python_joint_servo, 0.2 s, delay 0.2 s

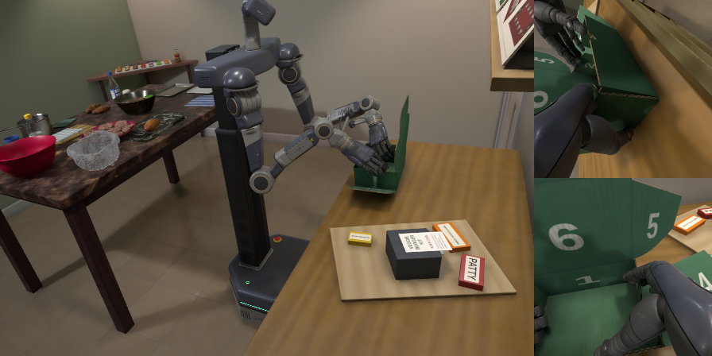R joints 25 17 -43 112 7 -75 63, 512 -70 85, 23 58 -78, 90 -43 -5, 96, tips 20 -16 121, 21 103 125, 7 103 125, -13 112 119, -27 99 105. L joints 22 23 -26 94 45 -81 -87, 524 111 21, 49 0 -87, -3 100 -2, 7, tips 17 -41 123, 21 -63 124, 4 -63 124, -13 -64 121, -28 -63 109. Torso joints 600. Base. Camera 781 -1333 752, -44 76 -48, 89 44 -11
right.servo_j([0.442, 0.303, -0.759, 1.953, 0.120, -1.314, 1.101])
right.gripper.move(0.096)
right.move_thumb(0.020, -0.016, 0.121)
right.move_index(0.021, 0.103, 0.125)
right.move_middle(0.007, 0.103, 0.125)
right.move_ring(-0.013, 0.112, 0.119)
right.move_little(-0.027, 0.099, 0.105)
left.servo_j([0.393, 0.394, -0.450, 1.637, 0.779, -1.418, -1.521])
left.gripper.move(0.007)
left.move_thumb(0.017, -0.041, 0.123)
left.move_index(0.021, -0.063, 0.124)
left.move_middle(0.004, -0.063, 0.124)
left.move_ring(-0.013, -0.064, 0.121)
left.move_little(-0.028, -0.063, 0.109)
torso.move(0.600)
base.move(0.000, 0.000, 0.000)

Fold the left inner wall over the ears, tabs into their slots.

right.servo_j([0.442, 0.309, -0.757, 1.932, 0.131, -1.311, 1.096])
right.move_thumb(0.015, -0.012, 0.123)
right.move_index(0.021, 0.104, 0.125)
right.move_middle(0.004, 0.104, 0.125)
right.move_ring(-0.012, 0.111, 0.120)
right.move_little(-0.027, 0.098, 0.105)
left.servo_j([0.410, 0.313, -0.454, 1.661, 0.753, -1.317, -1.630])
left.gripper.move(0.000)
left.move_thumb(0.016, -0.045, 0.122)
left.move_index(0.021, -0.061, 0.124)
left.move_middle(0.004, -0.062, 0.124)
left.move_ring(-0.013, -0.065, 0.121)
torso.move(0.599)
